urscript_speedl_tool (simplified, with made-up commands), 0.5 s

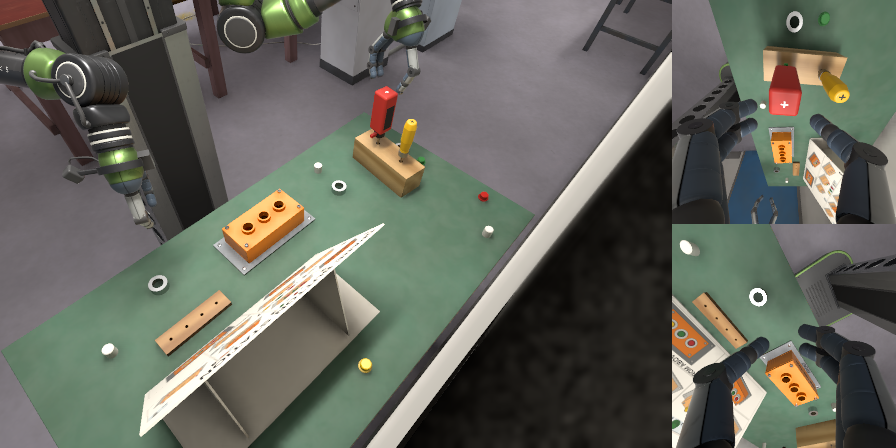R -318 577 456, 0 100 0, -37 0 93, 32, tips 0 -25 146, 12 24 147, -12 24 146. L 148 495 796, -13 99 -11, 64 0 -77, 58, tips 0 38 145, 12 -37 147, -12 -37 146. Base. Camera 1604, 5 79 61, 100 -6 0

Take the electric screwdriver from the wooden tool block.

right: speedl(in_tool([0.000, 0.000, 0.000, 0.00, 0.00, 0.00]), a=5)
right: rq_move(190)
right: set_thumb([0.000, 0.000, 0.000])
right: set_index([0.000, 0.000, 0.000])
right: set_middle([0.000, 0.000, 0.000])
left: speedl(in_tool([0.030, 0.000, 0.165, -0.01, 0.02, -0.01]), a=5)
left: rq_move(138)
left: set_thumb([0.000, 0.000, 0.000])
left: set_index([0.000, 0.000, 0.000])
left: set_middle([0.000, 0.000, 0.000])
set_base([0.000, 0.000, 0.000])
